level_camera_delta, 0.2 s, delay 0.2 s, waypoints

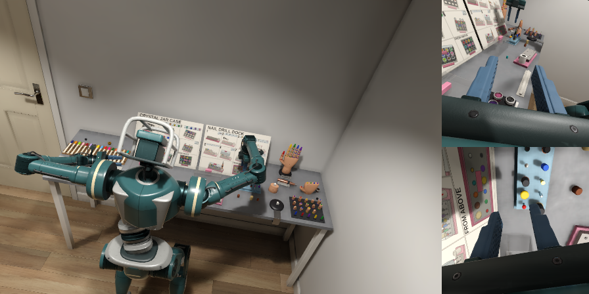R 334 1231 1354, 4 100 1, 15 0 -99, 35. L -377 1182 1231, 99 -1 16, 16 -1 -99, 44. Base. Camera 1369, 10 63 77, 99 -16 0

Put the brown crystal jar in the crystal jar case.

R499500500500499500500 L501501500500500500500 B509436501
